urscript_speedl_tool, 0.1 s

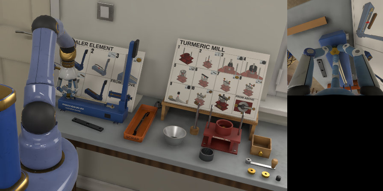R -285 875 1588, 0 100 1, 88 -1 48, 19, tips 0 -18 146, 15 6 146, -14 11 146. Base. Camera 947, 4 47 88, 100 -9 0

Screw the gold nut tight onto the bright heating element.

speedl(in_tool([0.000, 0.000, 0.000, 0.00, 0.00, 1.39]), a=5)
rq_move(248)
set_thumb([0.000, 0.000, 0.000])
set_index([0.000, 0.000, 0.000])
set_middle([0.000, 0.000, 0.000])
set_base([0.000, 0.000, 0.00])
